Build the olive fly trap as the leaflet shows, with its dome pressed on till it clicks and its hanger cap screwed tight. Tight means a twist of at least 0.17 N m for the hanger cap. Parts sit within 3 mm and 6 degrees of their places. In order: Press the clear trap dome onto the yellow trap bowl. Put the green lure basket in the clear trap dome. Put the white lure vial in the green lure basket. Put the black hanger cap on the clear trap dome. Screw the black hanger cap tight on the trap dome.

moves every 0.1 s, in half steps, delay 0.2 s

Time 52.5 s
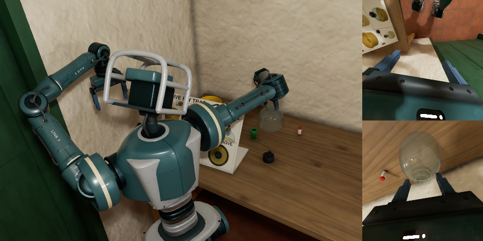C534 R585743614527594520441500581058e568667531 L409669529500600500419500441110e363631472

hold
hold
hold
hold
hold
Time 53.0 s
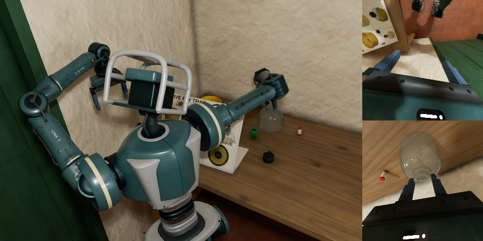C534 R585743614527594520441500581043e568667531 L409669529500600500419500441110e363631472

Re495486507
Re490476512
Re489474510
Re487474511
Re487474513
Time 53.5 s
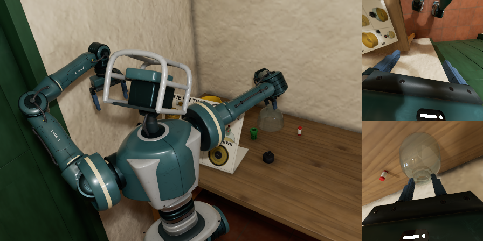C534 R585743614527594520441500581043e566663533 L409669529500600500419500441110e363631472

Re485474514
Re483474515
Re481474516
Re481476516
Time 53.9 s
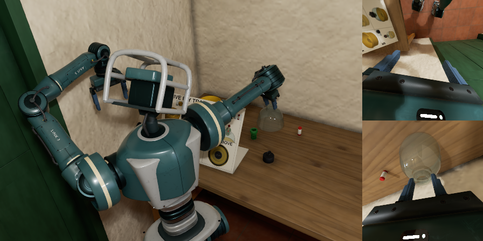C534 R585743614527594520441500581043e564659535 L409669529500600500419500441110e363631472

Re479476517
Re478476518
hold
hold
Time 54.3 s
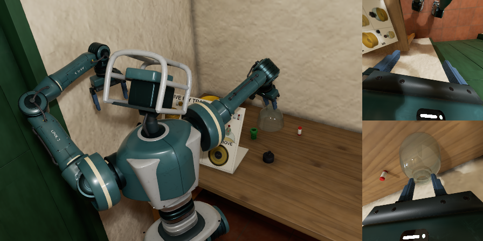C534 R585743614527594520441500581043e560653538 L409669529500600500419500441110e363631472

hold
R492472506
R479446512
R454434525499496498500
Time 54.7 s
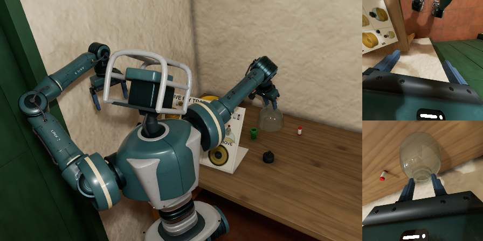C534 R584741614527594520441500581043e558651539 L409669529500600500419500441110e363631472

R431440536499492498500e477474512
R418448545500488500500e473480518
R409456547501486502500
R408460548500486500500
